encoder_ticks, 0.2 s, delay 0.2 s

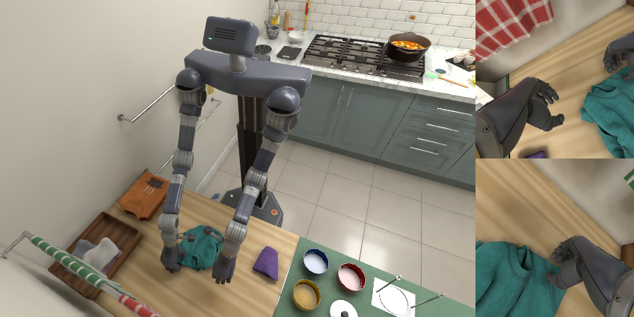R joints -9 46 -20 36 13 -54 16, 624 -32 809, -22 6 -97, 97 13 -21, 30, tips 15 24 124, 21 69 126, 4 69 125, -12 70 121, -28 72 109. L joints -18 33 28 71 -4 -73 -2, 590 160 883, -16 -17 -97, -98 -5 17, 31, tips 15 -24 125, 21 -70 125, 4 -70 125, -13 -70 122, -27 -72 109. Torso joints 672. Base. Camera 813 411 1899, -58 -33 -75, -44 90 -6
1948,2566,1816,2456,2196,1431,2227,30,15,24,124,21,69,126,4,69,125,-12,70,121,-28,72,109,1844,2424,2364,2852,2000,1213,2020,31,15,-24,125,21,-70,125,4,-70,125,-13,-70,122,-27,-72,109,672,0,0,2048

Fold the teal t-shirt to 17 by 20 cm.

1945,2567,1816,2443,2197,1442,2227,30,15,24,124,21,70,126,4,69,125,-13,70,122,-28,72,109,1844,2424,2364,2852,2000,1213,2020,32,15,-24,125,21,-70,125,4,-71,125,-13,-71,122,-28,-72,109,672,0,0,2048
